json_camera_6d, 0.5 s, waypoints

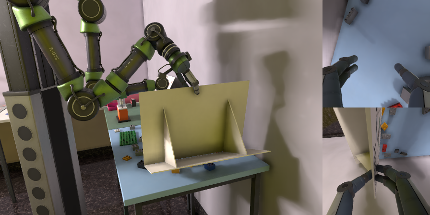R 121 -62 804, 52 77 37, -31 -23 92, 0, tips 0 -11 144, 12 6 146, -12 3 144. L 67 100 1223, 51 82 25, -71 57 -41, 83, tips 0 51 146, 12 -50 147, -12 -50 147. Base. Camera 492, -6 -96 -26
{"right": {"position": [0.121, -0.062, 0.804], "rotation": [-0.795, 0.595, -0.119, -0.310, -0.228, 0.923], "gripper": 0.000, "thumb": [0.000, -0.011, 0.144], "index": [0.012, 0.006, 0.146], "middle": [-0.012, 0.003, 0.144]}, "left": {"position": [0.067, 0.100, 1.223], "rotation": [0.482, -0.031, -0.875, -0.710, 0.571, -0.412], "gripper": 0.083, "thumb": [0.000, 0.051, 0.146], "index": [0.012, -0.050, 0.147], "middle": [-0.012, -0.050, 0.147]}, "base": [0.000, 0.000, 0.000]}

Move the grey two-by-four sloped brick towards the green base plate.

{"right": {"position": [0.121, -0.062, 0.804], "rotation": [-0.795, 0.595, -0.120, -0.310, -0.227, 0.923], "gripper": 0.000, "thumb": [0.000, 0.000, 0.140], "index": [0.012, -0.002, 0.142], "middle": [-0.012, -0.006, 0.140]}, "left": {"position": [0.172, 0.099, 1.205], "rotation": [-0.305, 0.378, -0.874, -0.776, 0.434, 0.458], "gripper": 0.084, "thumb": [0.000, 0.051, 0.146], "index": [0.012, -0.049, 0.146], "middle": [-0.012, -0.050, 0.147]}, "base": [0.000, 0.000, 0.000]}
